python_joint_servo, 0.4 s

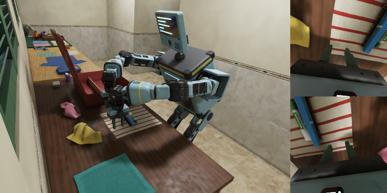R joints 132 13 -106 69 106 -82 -38, 603 -73 75, -2 1 -100, 100 2 -2, 41. L joints 130 13 -110 62 108 -79 -44, 627 98 50, -2 1 -100, -100 0 2, 40. Torso joints 356. Base. Camera 956 843 654, -50 -74 -45, -85 53 6
right.servo_j([2.297, 0.232, -1.852, 1.203, 1.850, -1.424, -0.667])
right.gripper.move(0.041)
left.servo_j([2.272, 0.219, -1.928, 1.091, 1.876, -1.384, -0.762])
left.gripper.move(0.040)
torso.move(0.356)
base.move(0.000, 0.000, 0.000)

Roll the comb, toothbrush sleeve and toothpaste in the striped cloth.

right.servo_j([2.229, 0.170, -1.852, 1.043, 1.823, -1.410, -0.754])
left.servo_j([2.271, 0.217, -1.927, 1.090, 1.876, -1.383, -0.761])
